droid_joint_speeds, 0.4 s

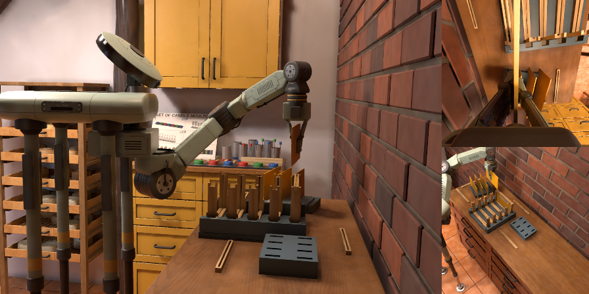R joints -44 124 68 80 58 113 -122, 695 -50 230, 2 0 -100, -95 30 -2, 2. Torso joints 612. Base. Camera 439 -1553 411, 1 99 -12, 100 0 2

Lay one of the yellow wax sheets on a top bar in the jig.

[0.38, 0.00, -0.12, 0.26, -0.11, -0.03, -0.89, 1.00, -0.002, 0.000, 0.000, 0.000]
